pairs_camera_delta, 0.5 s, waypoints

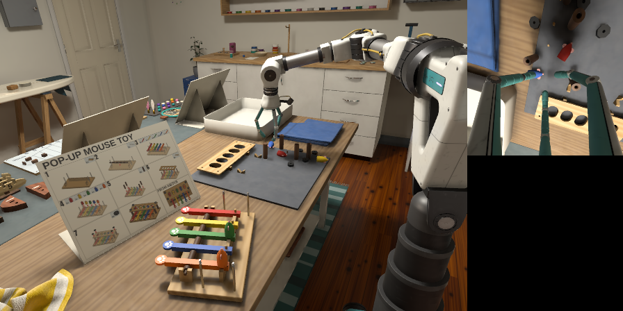R 168 -89 1370, 7 83 56, -71 43 -55, 47, tips 0 -30 199, 26 15 199, -26 15 200. Base. Camera 612, -4 -90 -44

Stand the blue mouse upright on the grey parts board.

position x=+12 y=+9 z=+45 rotation rx=+1.3 ry=+2.4 rz=+1.8 grip=-1 index index_x=+0 index_y=+0 index_z=+0 middle middle_x=+0 middle_y=+0 middle_z=+0 | base forward=+0 left=+0 turn_left=+0.0
